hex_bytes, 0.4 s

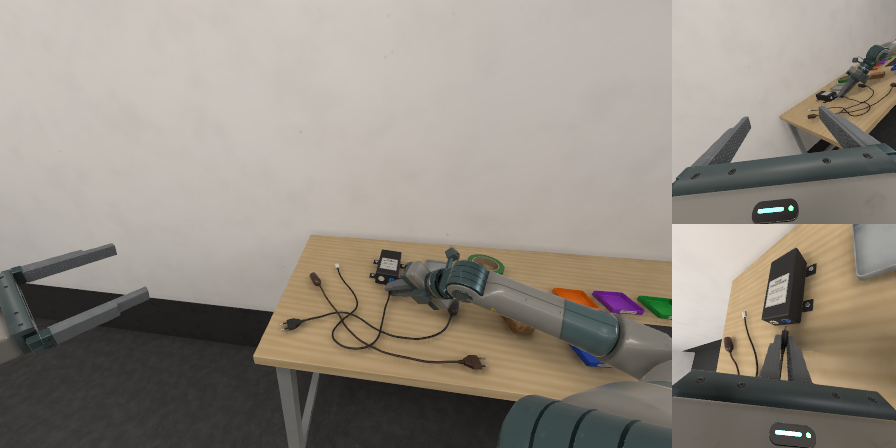R 165 523 601, -42 64 64, 71 68 -21, 12. L -386 295 384, 60 7 79, 76 26 -60, 128. Camera 552, 0 46 89, 100 0 0

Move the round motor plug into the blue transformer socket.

83980781E8627FE83AFFF803804804800800800000
